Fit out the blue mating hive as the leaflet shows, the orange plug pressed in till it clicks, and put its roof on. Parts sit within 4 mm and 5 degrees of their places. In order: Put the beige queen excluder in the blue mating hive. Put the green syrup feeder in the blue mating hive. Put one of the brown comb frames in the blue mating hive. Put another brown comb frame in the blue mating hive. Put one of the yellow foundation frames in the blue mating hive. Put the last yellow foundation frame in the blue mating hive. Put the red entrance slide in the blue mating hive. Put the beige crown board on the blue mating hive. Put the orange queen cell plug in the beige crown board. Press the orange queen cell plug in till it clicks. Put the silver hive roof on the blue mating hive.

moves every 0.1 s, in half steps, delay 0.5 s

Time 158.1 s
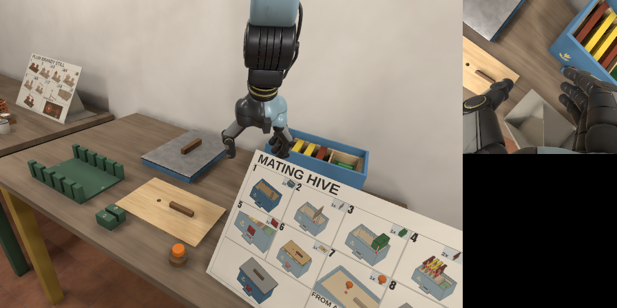C529 R523574392510594533597483519088t500438676i530549678m500549678r470550678e495399341

R443546492486466495500t500511500i500496500m500497500r500496500e452534578
R442548493486466495500t500512500
R443552495486466495500t500512500
R442556493486466498500t500507498i500495499m500496499r500495499
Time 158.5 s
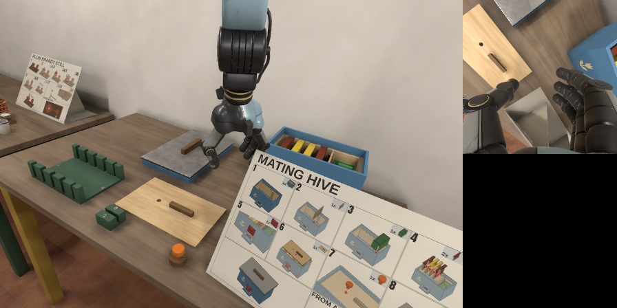C529 R509581390506597523586483548059t500450676i530534678m500533678r470534678e487401357

R440560492486466498500t500502500i500499500m500499500r500499500
R441562491489466498500t500502500
R440556495490470499500t500502500m500501500
R450544496492478500500i500501500r500501500
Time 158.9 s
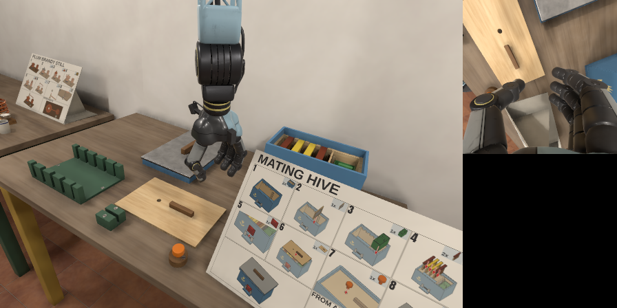C529 R496592389505599515570486570044t500463677i530530678m500530678r470530678e475410374

R471526496494488500500
hold
hold
R500498500500500500500
